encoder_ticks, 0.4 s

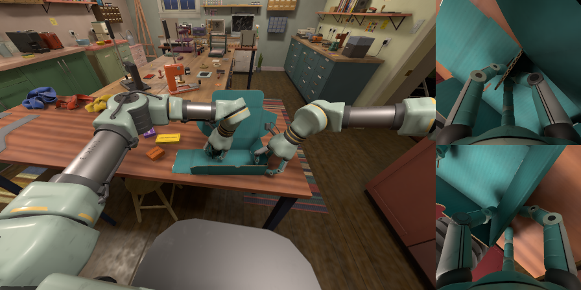R joints 111 37 -120 106 -81 58 -57, 487 -111 32, 2 38 -92, 14 -92 -37, 44, tips 0 -30 146, 26 15 147, -25 16 147. L joints 94 15 -97 91 -140 124 22, 522 90 17, 11 31 -94, 98 -18 5, 0, tips 0 4 146, 12 -3 147, -6 -4 145. Torso joints 285. Base. Camera 105 10 466, 73 11 -68, 14 -99 0
3308,2472,679,3253,1121,2706,1396,44,0,-30,146,26,15,147,-25,16,147,3116,2213,943,3087,452,3462,2304,0,0,4,146,12,-3,147,-6,-4,145,285,0,0,2048

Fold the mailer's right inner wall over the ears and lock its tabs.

3307,2483,679,3267,1104,2682,1404,41,0,-28,146,26,15,147,-24,13,146,3052,2295,1039,3152,451,3396,2343,0,0,12,144,9,-5,144,-10,-6,144,284,0,0,2048
